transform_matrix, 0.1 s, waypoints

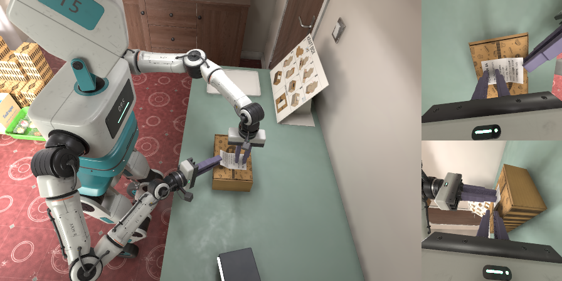R 485 -6 107, 69 70 -17, -12 -12 -99, 12. L 577 25 94, 0 0 -100, -100 -9 0, 20. Base. Camera 497 -558 927, -5 62 -78, 99 15 5
right matrix: 0.713 -0.118 0.692 0.485 -0.702 -0.122 0.702 -0.006 0.001 -0.986 -0.170 0.107; gripper: 0.012
left matrix: 0.094 -0.996 0.004 0.577 -0.996 -0.094 -0.004 0.025 0.005 -0.003 -1.000 0.094; gripper: 0.020
base: 0.000 0.000 0.000

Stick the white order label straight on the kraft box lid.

right matrix: 0.711 -0.123 0.692 0.468 -0.703 -0.125 0.700 -0.028 0.000 -0.985 -0.175 0.117; gripper: 0.014
left matrix: 0.094 -0.996 0.004 0.576 -0.996 -0.094 -0.002 0.025 0.003 -0.004 -1.000 0.091
